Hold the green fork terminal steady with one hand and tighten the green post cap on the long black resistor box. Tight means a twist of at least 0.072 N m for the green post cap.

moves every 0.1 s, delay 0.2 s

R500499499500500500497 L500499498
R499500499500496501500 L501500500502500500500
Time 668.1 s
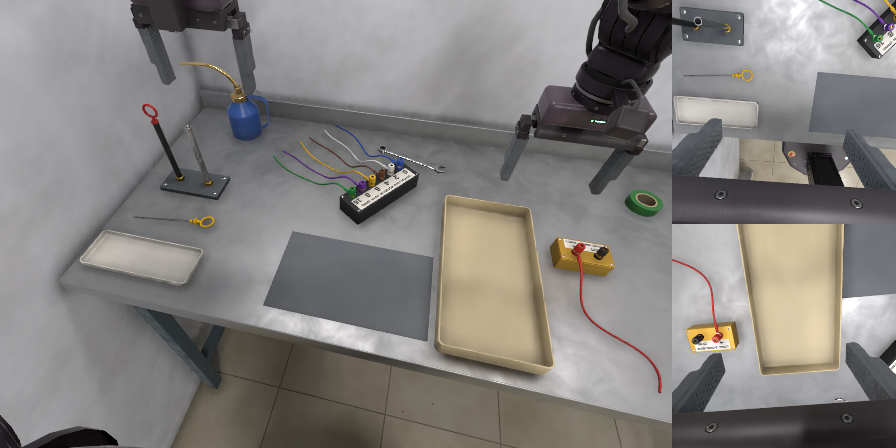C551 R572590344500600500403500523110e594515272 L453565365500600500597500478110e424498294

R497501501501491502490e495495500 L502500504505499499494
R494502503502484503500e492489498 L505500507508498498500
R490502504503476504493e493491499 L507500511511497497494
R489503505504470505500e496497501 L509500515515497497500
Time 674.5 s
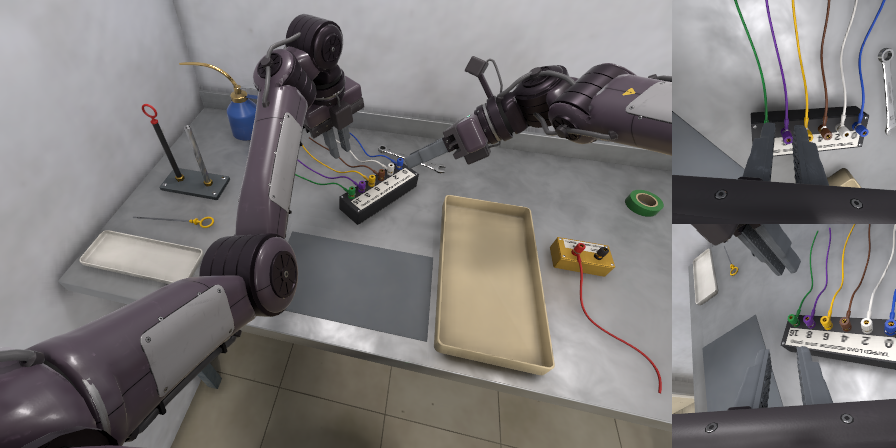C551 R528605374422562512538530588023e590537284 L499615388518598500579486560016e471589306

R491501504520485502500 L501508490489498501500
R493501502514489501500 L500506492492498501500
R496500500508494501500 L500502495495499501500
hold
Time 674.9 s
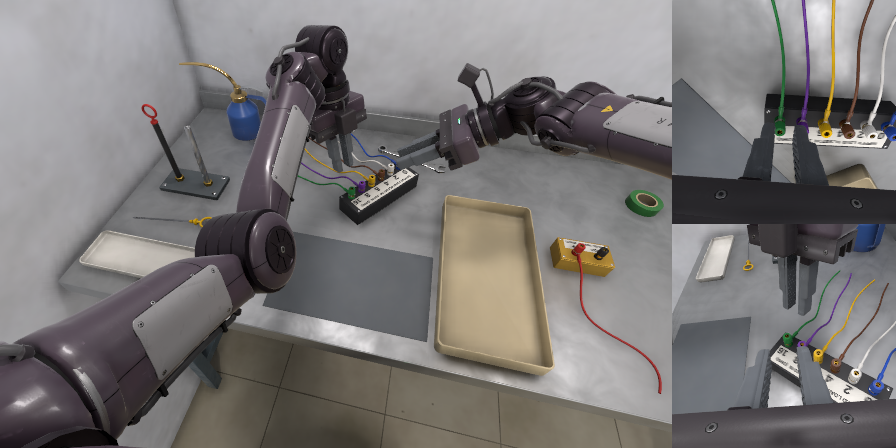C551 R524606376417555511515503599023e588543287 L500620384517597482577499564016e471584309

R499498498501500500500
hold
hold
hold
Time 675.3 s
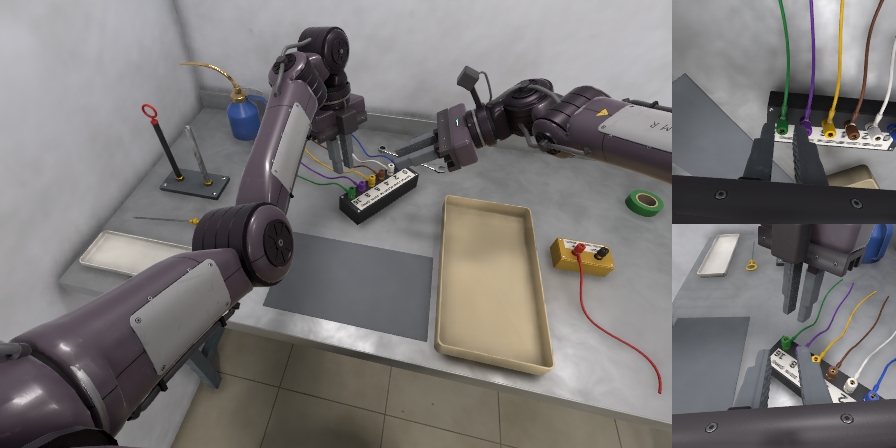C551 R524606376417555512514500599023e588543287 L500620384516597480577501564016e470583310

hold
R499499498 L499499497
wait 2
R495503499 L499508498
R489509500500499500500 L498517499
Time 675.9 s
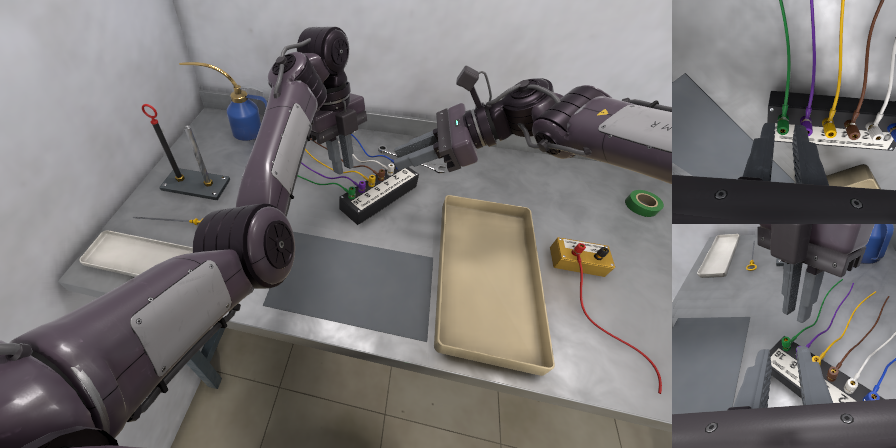C551 R524606376417555512514500599023e588543287 L500620384516597480577500564016e471584309

R482516501 L498522499
R478520502500499500500 L498523500
R476522502500499500500 L499521499
R477521501500499500500 L499516498
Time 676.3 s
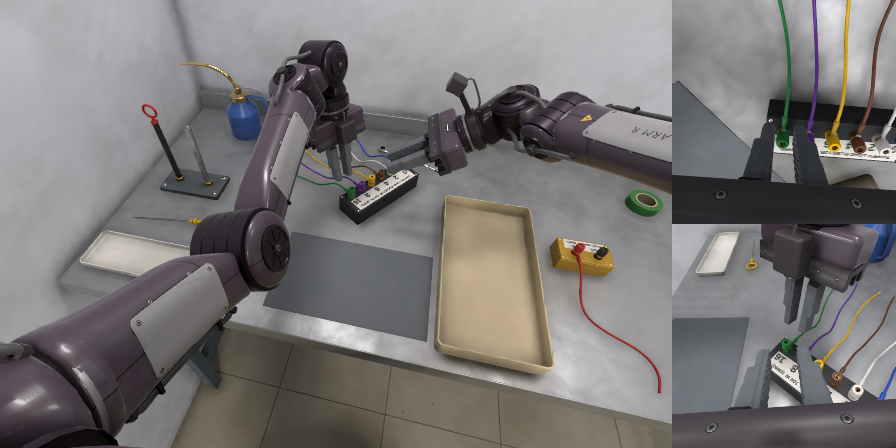C551 R518612377417555510513500599023e583548290 L500627384516597480577501564016e468586309

R482516500 L499508497
R487511500 L500502497
R494505500
R498501498
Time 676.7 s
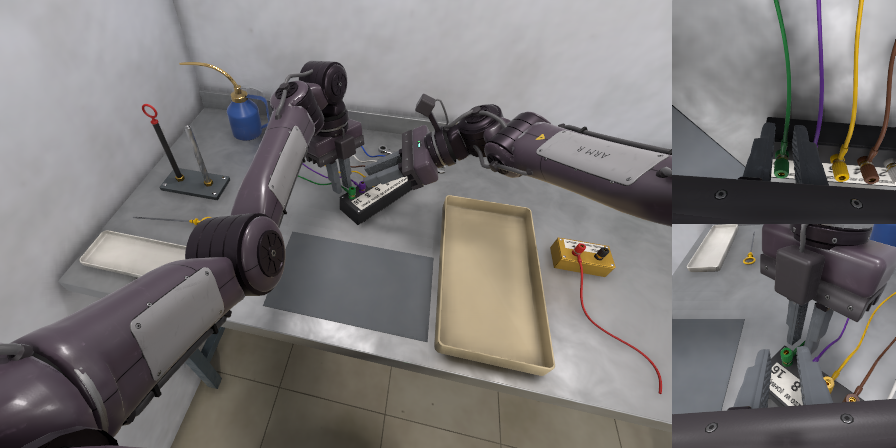C551 R510620378417555509511500599023e577554292 L500634384516597480577500564016e468587309

hold
L500499498500500500495
hold
L499498498
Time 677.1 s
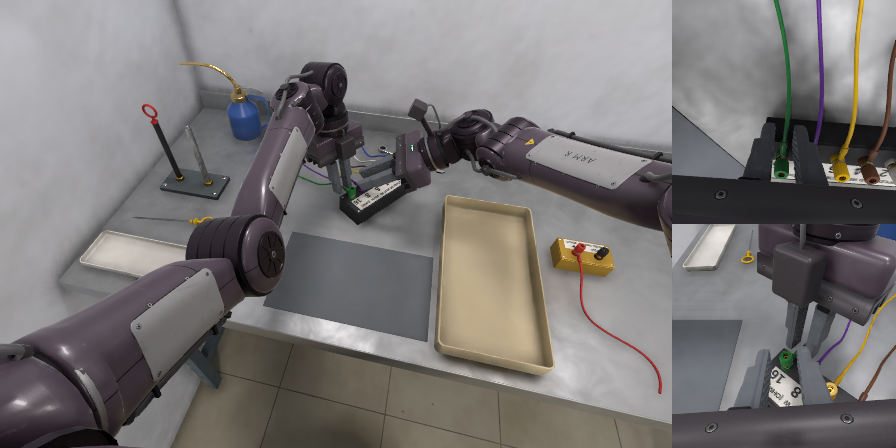C551 R509621379417554509511500599023e576555293 L500634384516597480577500564016e468587309

L499498498500500500497
hold
L500499498500500500497
hold
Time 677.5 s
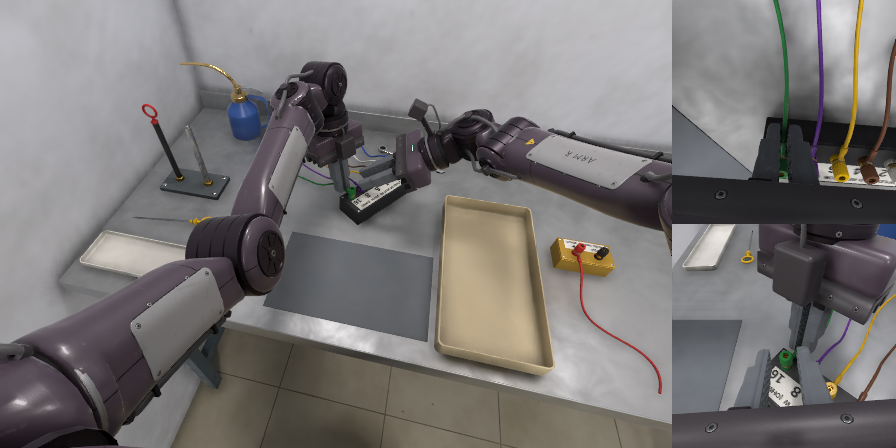C551 R509621379417555509511500599023e576555293 L500634385516597480577501564006e468587309

hold
L499499497
hold
L500499497500500499505
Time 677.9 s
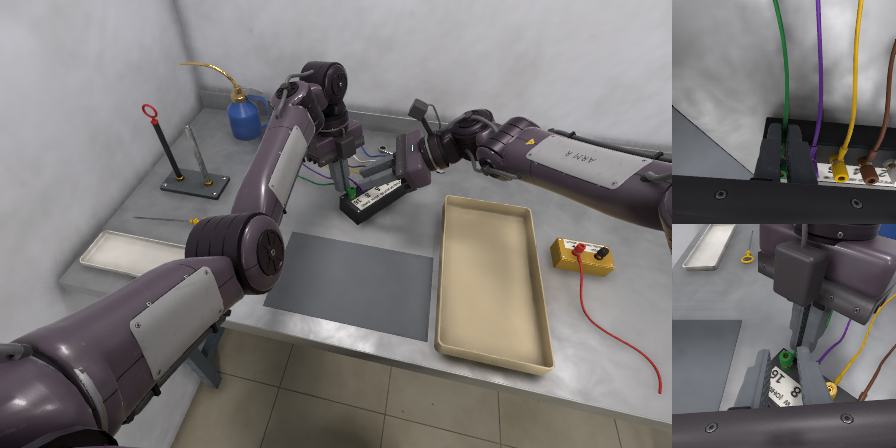C551 R509621379417555509511500599023e576555293 L500634385516597480577501564004e468587309

hold
hold
hold
hold
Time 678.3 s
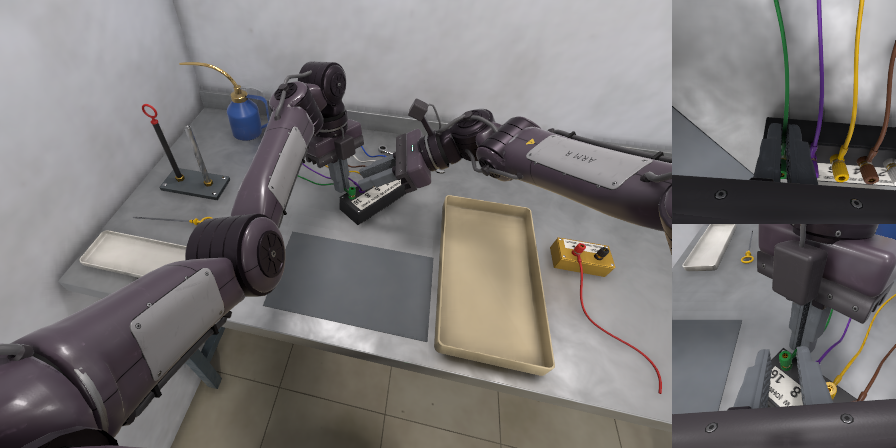C551 R509621378417555509511500599023e576555292 L500634384517596480577500564005e468587309

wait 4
L500498497
hold
hold
L500499497
hold
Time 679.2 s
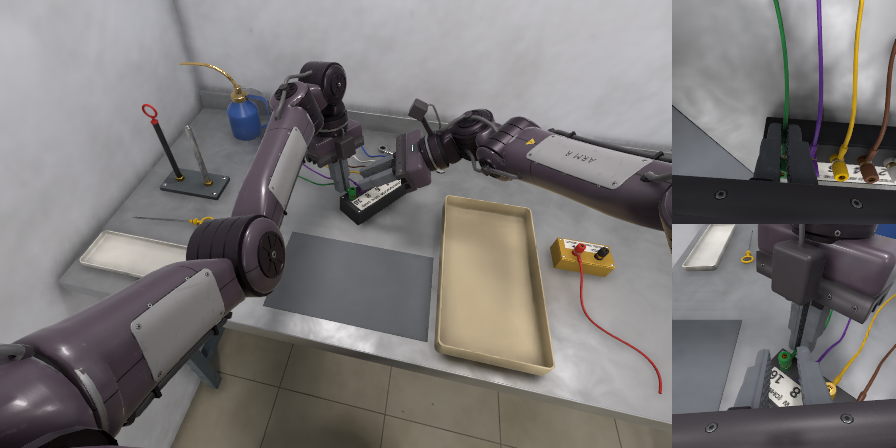C551 R509621378417555509511500599023e576555292 L500633384517596480577500564005e468587309

R500499498500499500497
R497503498
R494507498
R491509498
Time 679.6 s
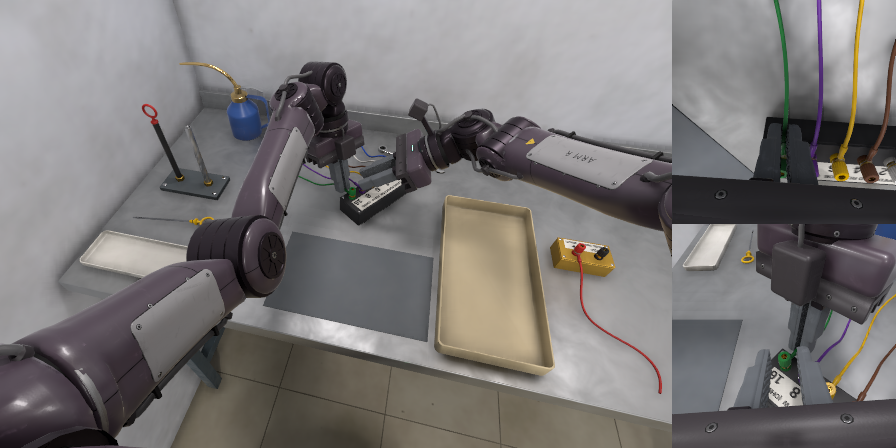C551 R508622379417555508510500599023e575555293 L500634384517596480577500564005e468588309

R490510498
R491509499
R493507499
R496504498
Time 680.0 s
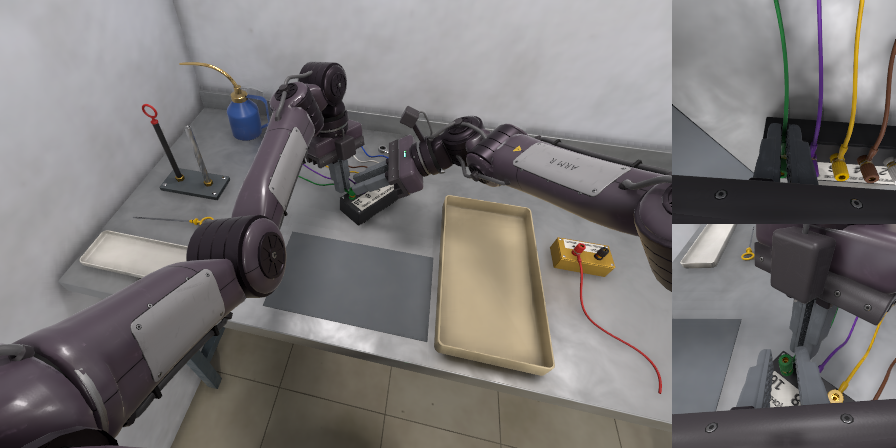C551 R505626379417554508510500599020e572559294 L500634384517596480577500564005e468588308

R499500498501501500494
R500499498
R500499498500500500500
hold
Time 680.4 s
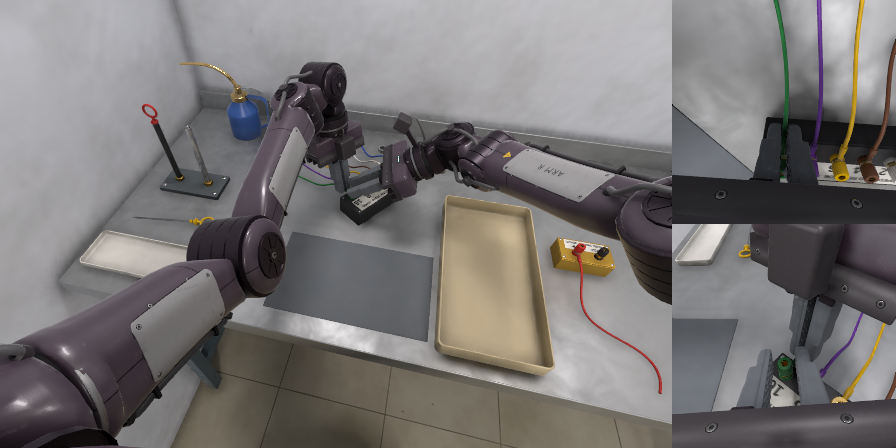C551 R503628379417554509511500599020e572560294 L500634384517596480577500564005e468588308

R500498498500500500494
R500498498500500500495
hold
R500498498500500500495
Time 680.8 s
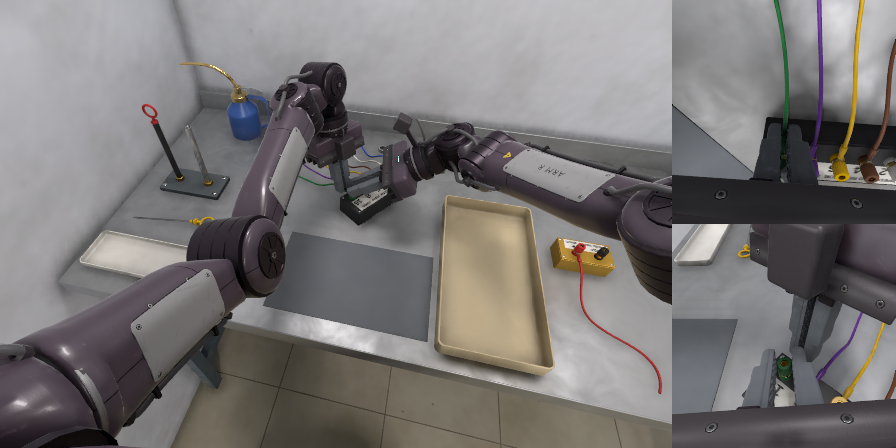C551 R503628379417554509511500599013e572560294 L500634384517596480577500564005e468587308

R500498498500501500500
R500499498500508500500
R500499499500516500500
R501499499500521500500e524487492
R501499499500523500500
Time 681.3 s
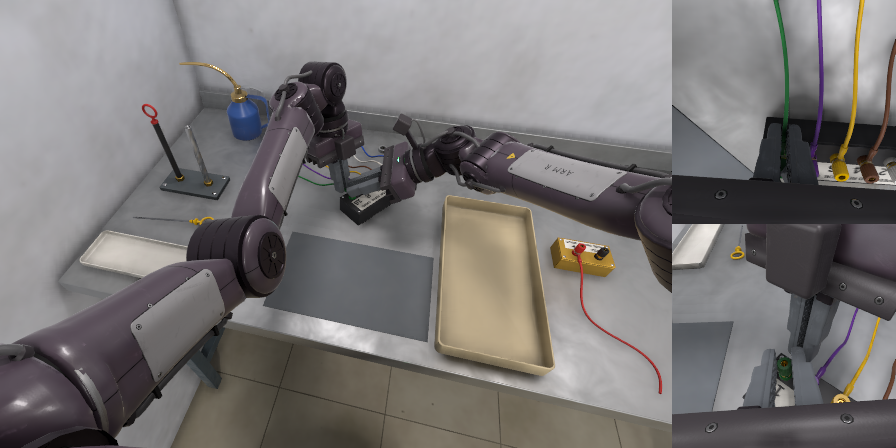C551 R503628379418554520523500597013e577555292 L500634384517596480577500564005e468588308

R501499499500525500500
R500499499500528500500
R500499499500530500500
R500499499499530501500
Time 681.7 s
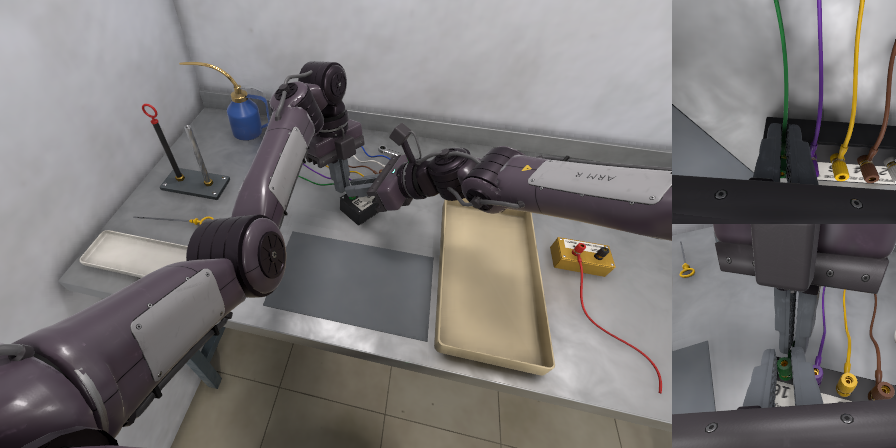C551 R504628379432555550559499581013e586550289 L500633384517596480577500564005e468587309

R501499500499529501500
R500499500500528500500
R500499500500527500500
R500499500500525500500
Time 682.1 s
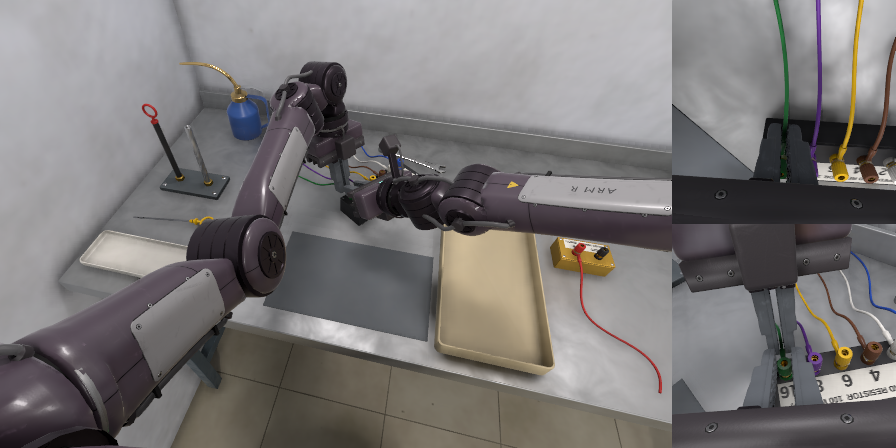C551 R504628380461555574588500547013e586551289 L500633384517596480577500564005e468587309

R500499499500522500500
R500499499500519501510
R499499499500511501505
hold
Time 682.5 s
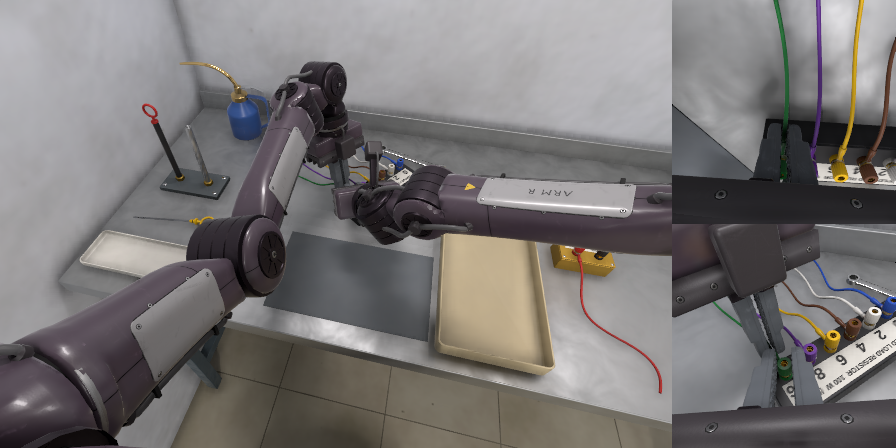C551 R505628380488555583599500515013e579556292 L500633384517596480577500564005e468587309

hold
R501500499500500500500
hold
R500499499
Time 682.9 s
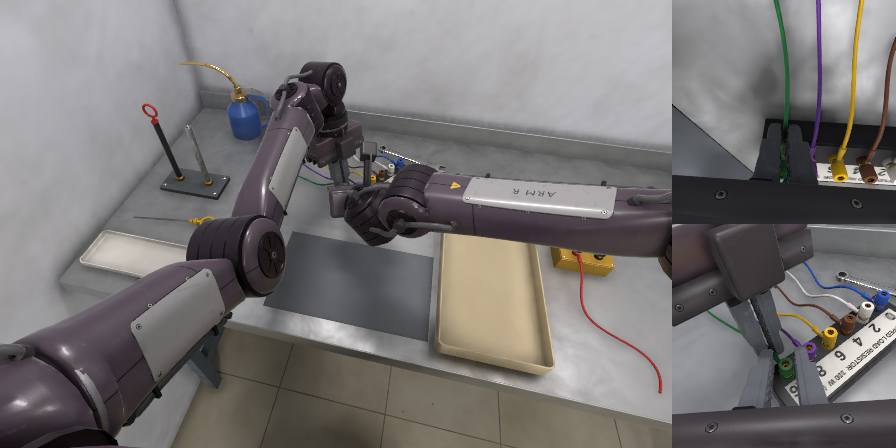C551 R505627380490555583599500512018e578557292 L500633384517596480577500564005e468587309

hold
R500499499
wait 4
R500500500
hold
hold
hold
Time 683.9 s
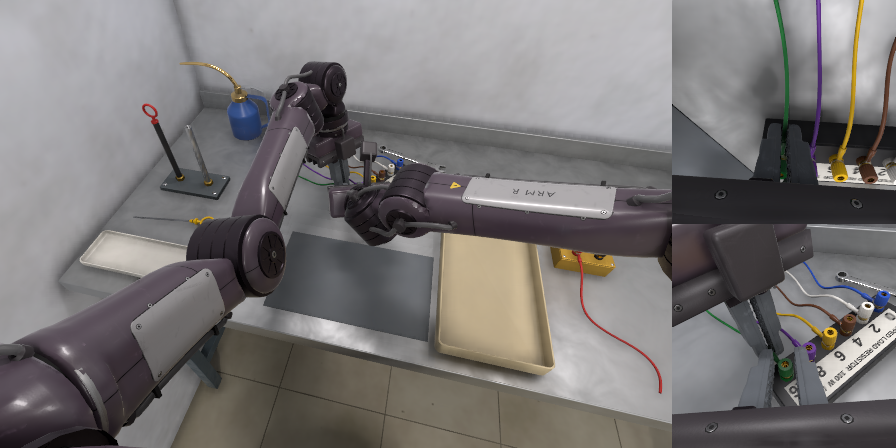C551 R505628380490555583599500512018e577557292 L500633384517596480577500564005e468587309

R500499498500492500500
R500499498500484500500 L501499497
R501499499500479500500
R500499499500476500500
